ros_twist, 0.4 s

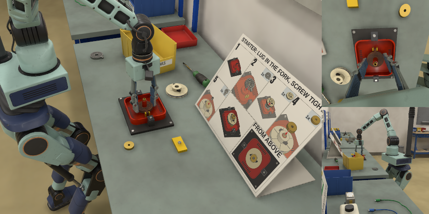R 276 -341 44, 0 0 -100, -100 4 0, 56. Base. Camera -156 -1090 729, 43 65 -63, 83 -55 0

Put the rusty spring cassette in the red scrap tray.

twist: {linear: {x: 0.000, y: 0.000, z: 0.017}, angular: {x: 0.00, y: 0.00, z: 0.00}}
gripper: {position: 0.049}
cmd_vel: {linear: {x: 0.000, y: 0.000}, angular: {z: 0.000}}
